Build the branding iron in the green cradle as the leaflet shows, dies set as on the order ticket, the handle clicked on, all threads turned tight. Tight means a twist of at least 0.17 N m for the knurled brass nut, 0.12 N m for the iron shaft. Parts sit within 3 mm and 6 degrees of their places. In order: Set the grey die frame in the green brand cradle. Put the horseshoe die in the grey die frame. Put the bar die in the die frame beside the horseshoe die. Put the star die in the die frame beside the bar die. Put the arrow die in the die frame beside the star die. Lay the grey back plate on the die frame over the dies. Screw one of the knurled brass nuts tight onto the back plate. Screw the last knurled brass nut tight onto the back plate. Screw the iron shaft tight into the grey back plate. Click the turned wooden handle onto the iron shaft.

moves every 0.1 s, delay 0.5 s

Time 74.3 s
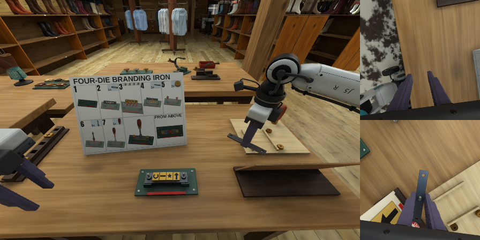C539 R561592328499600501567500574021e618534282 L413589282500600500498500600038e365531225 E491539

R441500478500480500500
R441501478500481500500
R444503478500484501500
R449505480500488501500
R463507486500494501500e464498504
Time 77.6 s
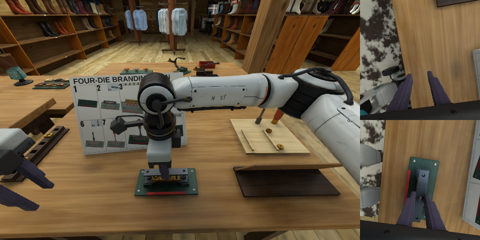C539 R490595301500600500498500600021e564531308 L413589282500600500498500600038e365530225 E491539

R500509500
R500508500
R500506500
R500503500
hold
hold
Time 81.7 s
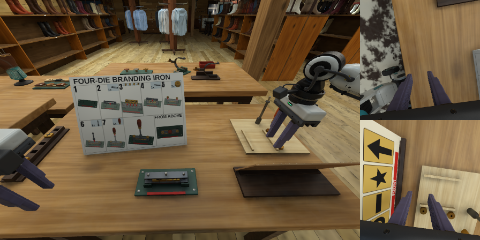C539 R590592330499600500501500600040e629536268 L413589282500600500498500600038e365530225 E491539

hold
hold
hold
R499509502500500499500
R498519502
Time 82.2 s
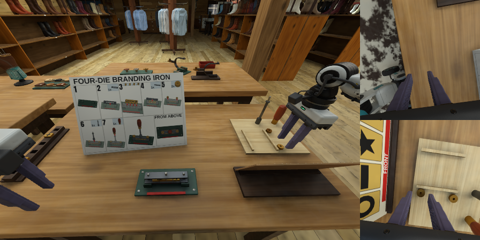C539 R605599334499600500501500600040e630538264 L413589282500600500498500600038e365530225 E491539

R498521501
R500516500500500500471
R500509500
R500504500
hold
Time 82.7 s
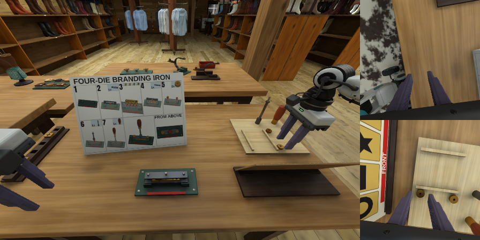C539 R604601335500600500501500600040e630538264 L413589282500600500498500600038e365530225 E491539

hold
hold
hold
R499490500
R494480499500499500500
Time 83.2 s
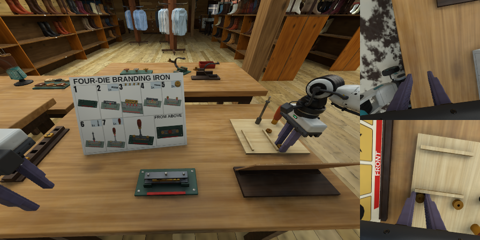C539 R604607335500600500501500600021e630540264 L413589282500600500498500600038e365530225 E491539

R476477494500493500500
R457481489500484500500e496493508 Le500501500
R445484486500472500500
R441487485500463500500
R441491484499458500500
R440492485499457501500
R440493485499456501500
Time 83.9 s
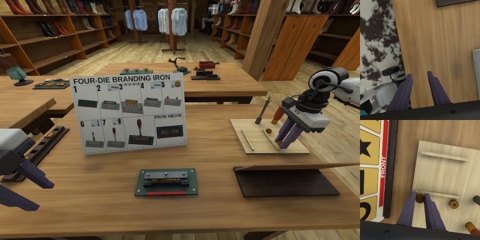C539 R602602334500600500499500600021e630539265 L413589282500600500498500600038e365530225 E491539

R440494485500456501500e476494529
R440494484500457500500
R440494485500457500500
R440496485499457501500
R440497485499457501500
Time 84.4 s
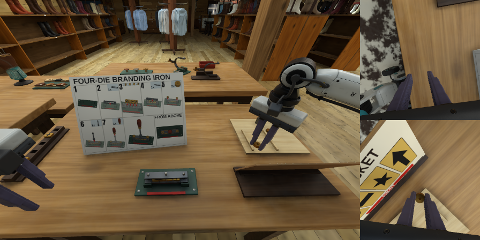C539 R568594326501600501435500576021e623536276 L413589282500600500498500600038e365531225 E491539

R441497484500457501500
R441498484500457501500e449496524
R440498485500457501500e448494520
R440499485500456501500
R440500485500456501500
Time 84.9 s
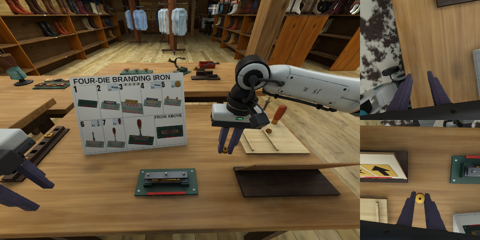C539 R536591318501600500400500503021e606534293 L413589282500600500498500600038e365531225 E491539

R441501485501458501500
R443503485501465501500
R448505487500474501500
R463507491500485501500
R478508495
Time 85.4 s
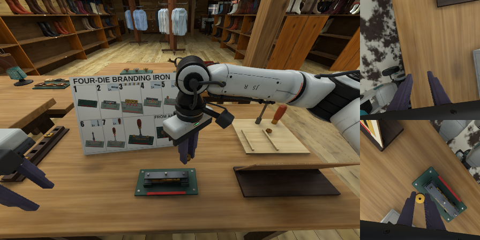C539 R503590309500600500430500429021e577532306 L413589282500600500498500600038e365531225 E491539

R490506498
R497502499500500500500
hold
hold
hold
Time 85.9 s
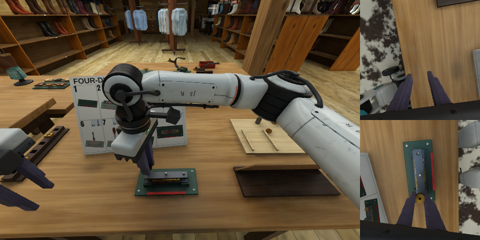C539 R476591303500600499478500402021e550533307 L413589282500600500498500600038e365531225 E491539

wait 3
R505502500
R509504499
R508506499
R505507499
R503507500
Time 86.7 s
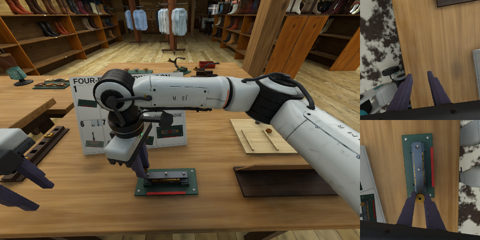C539 R472593302500600500480500402021e547534307 L413589282500600500498500600038e365531225 E491539

R501506500
R500504500
hold
R500500500
hold
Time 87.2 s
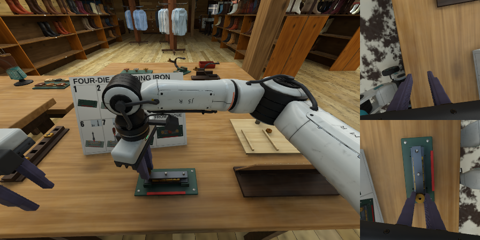C539 R476595301500600500480500402021e550535308 L413589282500600500498500600038e365531225 E491539

R500500500500504500500
R500500500500525500500
R500500500500547500500
R500500500500558500500
R500500500500560500500
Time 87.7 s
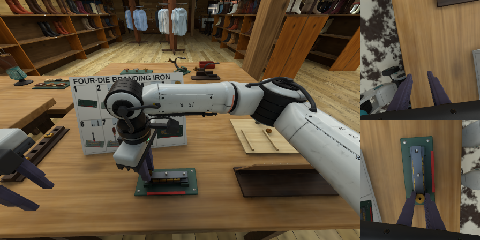C539 R476597301500600500480500402021e550536308 L413589282500600500498500600038e365531225 E491539

R500500500500560500500
R499500500500560500500
R499500500500560500500
R499500500500560500500
R499500500500560500500
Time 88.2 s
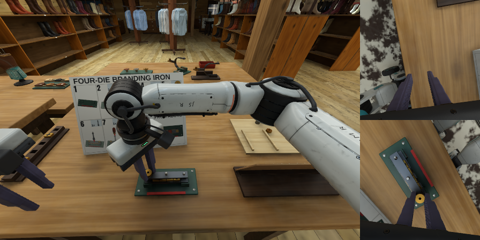C539 R476597301500600501429501429021e550535308 L413589282500600500498500600038e365531225 E491539

R499500500500560500500
R499500500500560500500
R499500500500560500500
R500500500500560500500
R500500500500560500500
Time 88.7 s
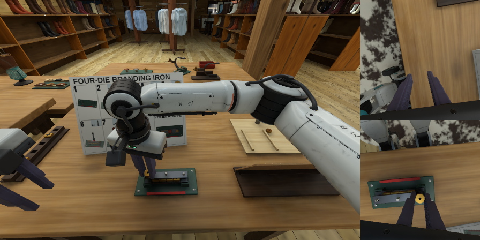C539 R476597301501600500406500533021e550534307 L413589282500600500498500600038e365531225 E491539

R500500500500560500500
R500500500500560500500
R500500500500560500500
R500500501500560500500
R500500501499560500500e500492499
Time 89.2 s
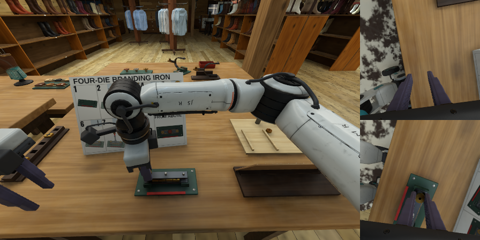C539 R475597301500600500489500599021e550533307 L413589282500600500498500600038e365531225 E491539

R500499501500560500500
R501500500500560500500
R501500500500560500500
R501499500499560500500
R501499500500556500511 L500500500
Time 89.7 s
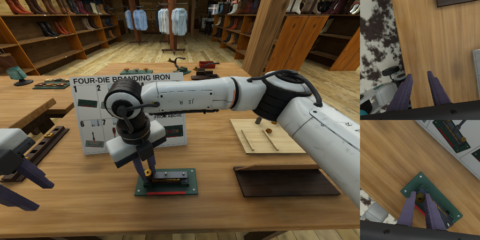C539 R475597301500600500585500553021e550532307 L413589282500600500498500600038e365531225 E491539

R500500500500536500500
hold
hold
hold
hold
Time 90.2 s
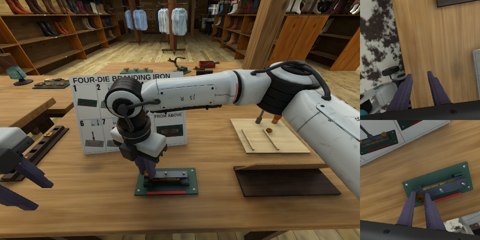C539 R476597301500600500585500447021e551527307 L413588282500600500498500600038e365530225 E491539

hold
hold
hold
hold
hold
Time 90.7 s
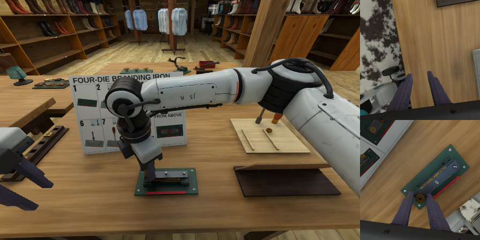C539 R476597302500600500564500423032e551526307 L413588282500600500498500600038e365530225 E491539

hold
R500500499500475500500
R500500499500450500500
R500500500500441500500
R500500501500441500500
R500500500500440500500
R500500499501440500500
R500500500501440500500
R500500500500440500500
R499500500500440500500
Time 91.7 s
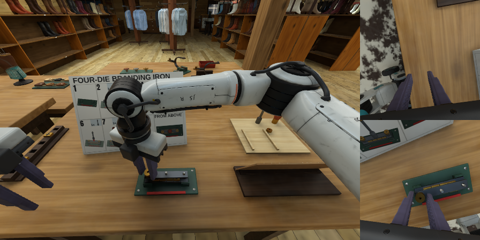C539 R476597301500600499596500471032e551528307 L413588282500600500498500600038e365530225 E491539

R500500500500440501500
R500500500500440500500
R500500500500440500500
R500500500500440500500
R500500501500440500500
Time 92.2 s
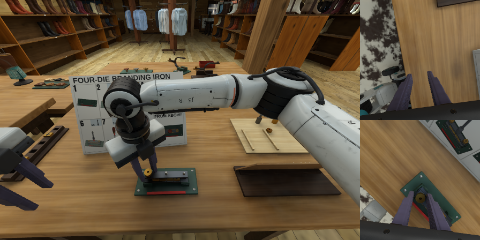C539 R476597301501600500567500574032e550531307 L413588282500600500498500600038e365530225 E491539

R500500500500440500500
R500500500500440500500
R500500500500440500500
R500500500500440500500
R500500500500440500500
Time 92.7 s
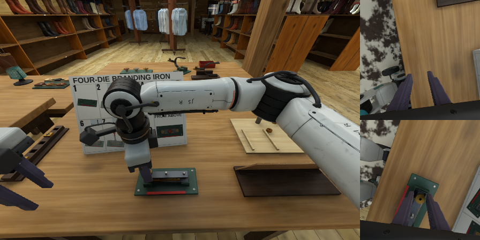C539 R476597301500600500462500593032e550533307 L413588282500600500498500600038e365530225 E491539

R500500500500440500500
R500500500500440500500
R500500500500440500500
R500500500500440500500
R500500500500445500479
